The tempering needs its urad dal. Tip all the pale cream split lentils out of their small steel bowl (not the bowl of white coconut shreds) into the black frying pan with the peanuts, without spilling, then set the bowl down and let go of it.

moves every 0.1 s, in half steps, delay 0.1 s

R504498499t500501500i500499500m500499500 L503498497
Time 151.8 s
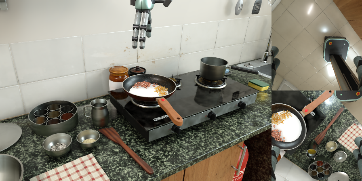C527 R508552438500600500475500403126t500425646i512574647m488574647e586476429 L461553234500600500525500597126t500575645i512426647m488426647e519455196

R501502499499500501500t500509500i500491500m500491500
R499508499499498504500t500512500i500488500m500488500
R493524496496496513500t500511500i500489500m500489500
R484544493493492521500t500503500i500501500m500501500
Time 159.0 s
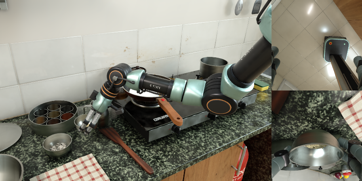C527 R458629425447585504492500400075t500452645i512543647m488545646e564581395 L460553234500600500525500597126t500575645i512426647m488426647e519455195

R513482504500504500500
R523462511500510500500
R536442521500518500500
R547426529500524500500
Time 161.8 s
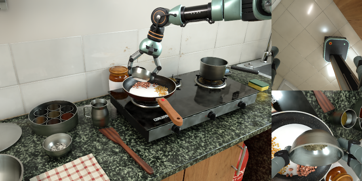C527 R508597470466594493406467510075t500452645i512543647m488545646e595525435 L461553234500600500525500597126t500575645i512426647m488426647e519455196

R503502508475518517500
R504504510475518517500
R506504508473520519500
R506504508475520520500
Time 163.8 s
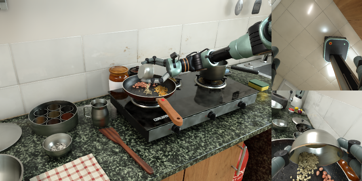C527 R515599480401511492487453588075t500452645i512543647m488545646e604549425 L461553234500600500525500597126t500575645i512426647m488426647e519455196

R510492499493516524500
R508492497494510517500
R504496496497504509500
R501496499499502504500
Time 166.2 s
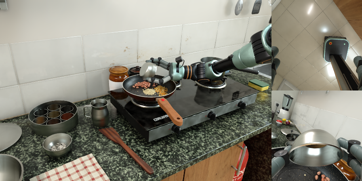C527 R516598479400498500501457590075t500452645i512543647m488545646e605553422 L461553234500600500525500597126t500575645i512426647m488426647e519455196

hold
hold
hold
hold
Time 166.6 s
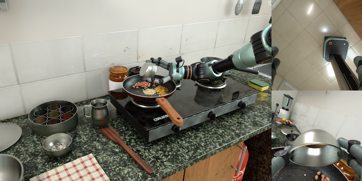C527 R516598479400498500501457590075t500452645i512543647m488545646e605553422 L461553234500600500525500597126t500575645i512426647m488426647e519455196

hold
hold
hold
hold
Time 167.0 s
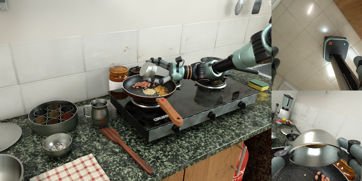C527 R516598479400498500501457590075t500452645i512543647m488545646e605553422 L461553234500600500525500597126t500575645i512426647m488426647e519455196

hold
hold
hold
hold
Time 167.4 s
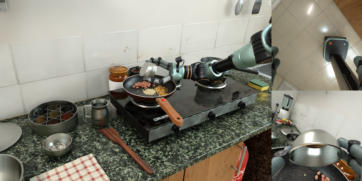C527 R516598479400498500501457590075t500452645i512543647m488545646e605553422 L461553234500600500525500597126t500575645i512426647m488426647e519455196

hold
R501496499501498499500
R501496499503494494500
R501496499504486487500
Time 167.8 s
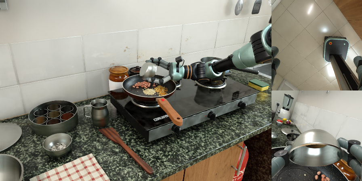C527 R516598479400500498498456590075t500452645i512543647m488545646e605552423 L461553234500600500525500597126t500575645i512426647m488426647e519455196

R500494500507478482500
R500494500510474479500
R500494500511472477500
R497494497513470476500
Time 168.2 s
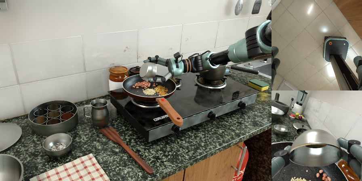C527 R516598479403515481476452584075t500452645i512543647m488545646e599550426 L461553234500600500525500597126t500575645i512426647m488426647e519455196

R494494494513472476500
R487496487514472477500
R481494482515472479500
R476494476517472480500
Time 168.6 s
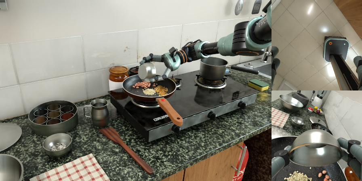C527 R514598477413533464451450572075t500452645i512543647m488545646e589549428 L461553234500600500525500597126t500575645i512426647m488426647e519455196

R472494472520472480500
R469494469520472480500
R469494469518472481500
R469494469520472483500
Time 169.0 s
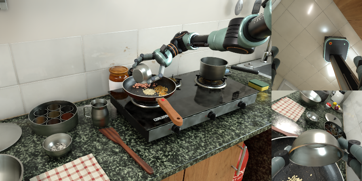C527 R507598471428550453431450552075t500452645i512543647m488545646e583547430 L461553234500600500525500597126t500575645i512426647m488426647e519455196

R469494469523470486500
R469494469524470487500
R469496469523472489500
R469494469523472489500
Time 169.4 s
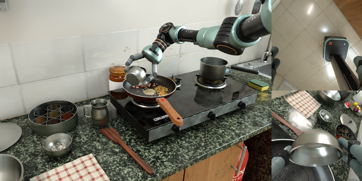C527 R501598466442564449418451531075t500452645i512543647m488545646e578548429 L460553234500600500525500597126t500575645i512426647m488426647e519455196

R470494468523472489500
R470494468525472491500
R470496468527472493500
R470496468525472494500
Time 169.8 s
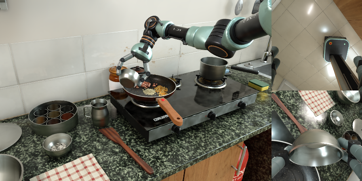C527 R495598460458577451411454504075t500452645i512543647m488545646e572549428 L460553234500600500525500597126t500575645i512426647m488426647e519455196

R470494468525472494500
R470496468525472497500
R469496466527472498500
R470496468527472498500
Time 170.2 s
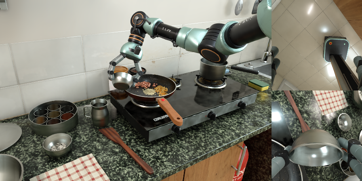C527 R488598453470586459412459477075t500452645i512543647m488545646e566552425 L461553234500600500525500597126t500575645i512426647m488426647e519455196

R471496466525472500500
R471496466525472503500
R473496468525472503500
R473498468524472504500
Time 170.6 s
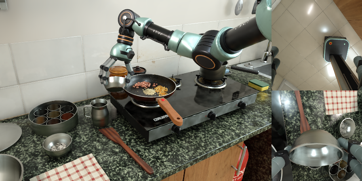C527 R481597446478594473421467449075t500452645i512543647m488545646e560558420 L460553234500600500525500597126t500575645i512426647m488426647e519455195

R470498468524470507500
R472498469526472508500
R473496468526472508500
R474498469524472510500
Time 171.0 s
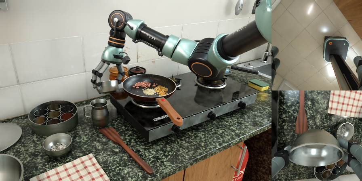C527 R475597441477596485433473430075t500452645i512543647m488545646e558561416 L460553234500600500525500597126t500575645i512426647m488426647e519455195

R473498468523472511500
R474502469521472513500
R474510469523472514500
R473532468521472515500
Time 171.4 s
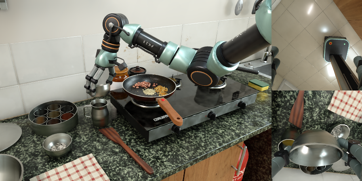C527 R468599434470595497455483412075t500452645i512543647m488545646e556568410 L460553234500600500525500597126t500575645i512426647m488426647e519455195

R474558469520472517500
R473580470521472518500
R476592473520472520500
R481600476517472520500
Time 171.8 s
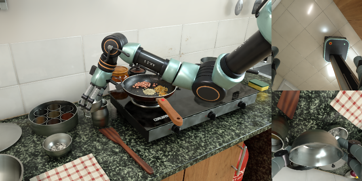C527 R462612428460592504473492404075t500452645i512543647m488545646e559575403 L460553234500600500525500597126t500575645i512426647m488426647e519455195

R487602482516474518500
R493598487513480515500
R496590493509486511500
R500576497
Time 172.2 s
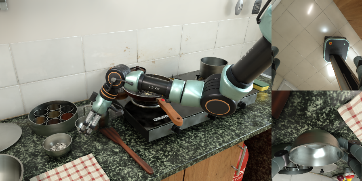C527 R458635425448585505491500400075t500452645i512543647m488545646e563582393 L461553234500600500525500597126t500575645i512426647m488426647e519455195

R503562500
R503546500
R503530500
R503518500
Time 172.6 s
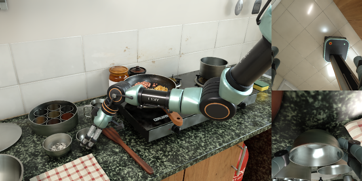C527 R458646425448585505492500400075t500452645i512543647m488545646e561583391 L460553234500600500525500597126t500575645i512426647m488426647e519455195

R503508500
hold
hold
hold
